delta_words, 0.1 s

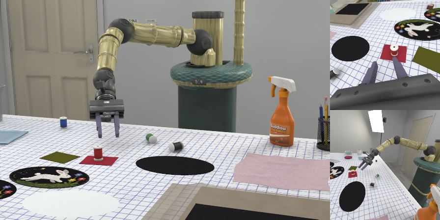R -182 404 1437, 14 62 -77, -98 -2 -19, 43. Camera 470, 0 22 97, 100 1 0

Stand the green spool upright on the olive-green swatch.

R right 37 up 5 away 37 tipaway 4 ccw 1 tipleft 2
